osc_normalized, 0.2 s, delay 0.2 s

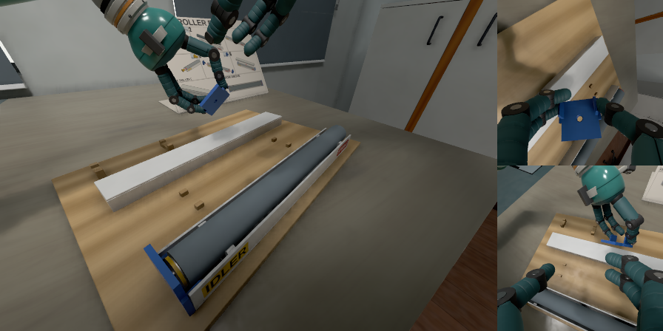R 449 -58 213, 28 59 -76, 85 -52 -10, 63, tips 0 -41 145, 12 40 146, -12 40 146. L 577 -25 119, 8 -65 -76, -7 -76 65, 36, tips 0 28 145, 12 -19 145, -12 -32 147. Base. Head -12 35. Camera 186 -18 210, 81 -17 -57, -21 -98 0

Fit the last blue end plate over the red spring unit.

[0.001, 0.001, 0.002, 0.000, 0.000, 0.000, -0.01, 0.000, 0.000, 0.000, 0.000, 0.000, 0.000, 0.000, 0.000, 0.000, -0.161, 0.050, 0.047, 0.051, 0.405, 0.255, 0.65, 0.000, 0.000, 0.000, 0.000, 0.000, 0.000, 0.000, 0.000, 0.000, 0.000, 0.000, 0.000, 0.000, 0.000]
